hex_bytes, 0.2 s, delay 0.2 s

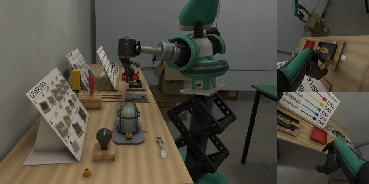R 184 329 1867, -1 100 1, -98 -1 20, 34, tips 15 13 125, 15 80 126, 6 44 74, -10 40 66, -21 39 59. L -58 408 1531, -18 98 10, -48 0 -87, 11, tips 16 -29 124, 16 -66 125, 7 -45 64, -10 -42 57, -22 -41 52. Base. Camera 488, 1 31 95, 100 -4 0

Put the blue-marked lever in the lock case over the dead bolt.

800800800800800800A468008008008008008008008008008008008008008008007E273380485B7FE9C2FFF800800800800800800800800800800800800800800800800800800
